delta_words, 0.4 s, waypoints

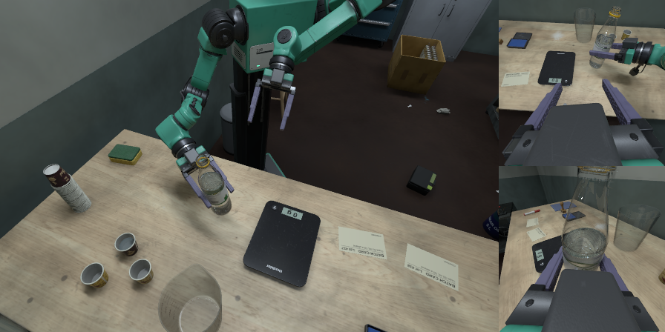R -71 544 386, 61 33 -72, -79 15 -60, 59. L 54 445 567, -25 64 -72, -96 -9 25, 80. Camera 681, 1 74 67, 100 -1 0

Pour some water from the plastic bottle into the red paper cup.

R right 53 down 11 away 36 tipnear 4 ccw 16 tipleft 6 close 4 L right 1 down 50 near 7 tipnear 9 cw 6
